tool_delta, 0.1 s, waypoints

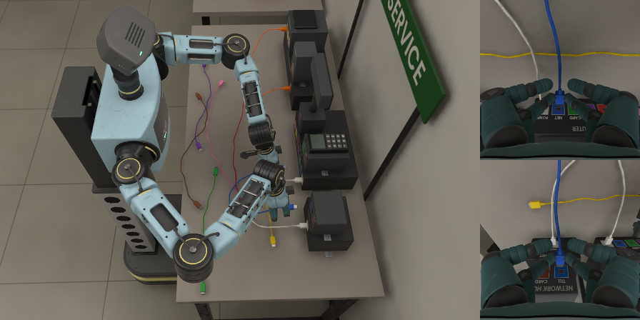R 137 1126 528, 25 97 1, -2 -1 100, 17, tips 19 -17 109, 19 17 109, -19 14 129, -19 -14 130. L 124 1208 724, 25 97 2, -6 -1 100, 17, tips 19 17 109, 19 -16 109, -19 -14 130, -19 13 129. Base. Camera 1270, 0 85 53, 100 -1 0

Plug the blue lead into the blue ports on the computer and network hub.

R494500510500500500501t500500500i500500500m500486494r500514494 L488498523502499503501t500500500i500500500m500514494r500486494 B500500500
